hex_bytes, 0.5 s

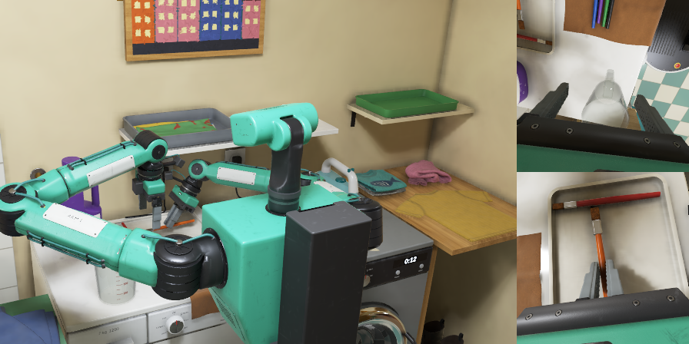R -253 952 1853, -48 83 -27, -52 -2 85, 11. L -264 767 1538, -4 100 8, 47 10 -87, 101. Base. Camera 991, 2 38 93, 100 -5 0

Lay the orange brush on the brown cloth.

79144475D7D480B85CED38018047FD800800800148800800800
